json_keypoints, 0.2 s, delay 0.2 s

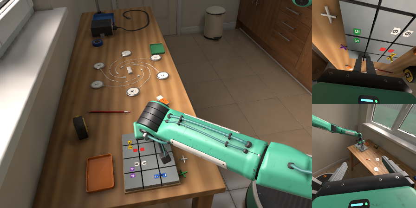R 575 -69 473, 2 90 -43, 95 12 30, 110. L 590 519 40, 37 -38 -85, 71 70 0, 14. Camera 259 910 612, 47 -59 -65, -81 -59 -5
{"right": {"points": [573.0, -177.8, 523.7, 513.8, -76.9, 453.4, 637.1, -61.6, 491.8]}, "left": {"points": [545.7, 563.9, 141.6, 602.1, 530.5, 39.7, 578.1, 506.8, 39.7]}}

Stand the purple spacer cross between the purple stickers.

{"right": {"points": [572.8, -177.8, 523.7, 513.7, -76.8, 453.4, 636.9, -61.5, 492.0]}, "left": {"points": [512.3, 545.3, 151.5, 591.5, 516.5, 64.4, 567.3, 494.3, 56.3]}}
